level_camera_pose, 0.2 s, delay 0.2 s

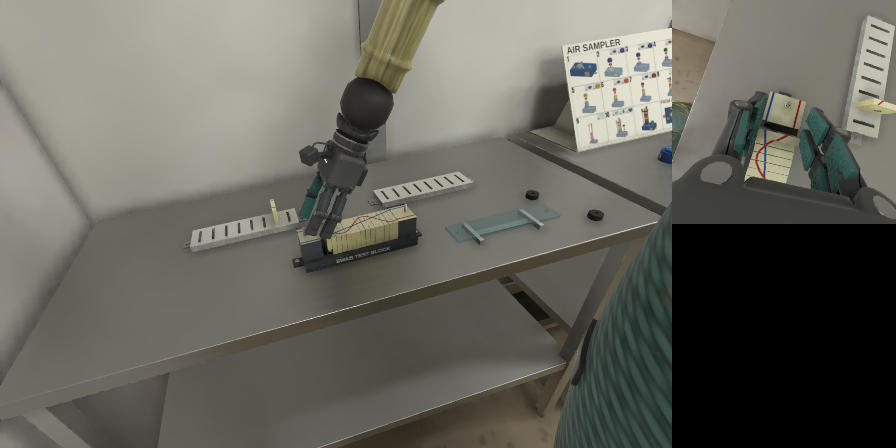R -72 361 539, -47 88 -12, -26 0 96, 51. Base. Camera 457, -5 57 82, 100 10 0
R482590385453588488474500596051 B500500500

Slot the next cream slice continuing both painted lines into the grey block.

R482594385453588488473500596041
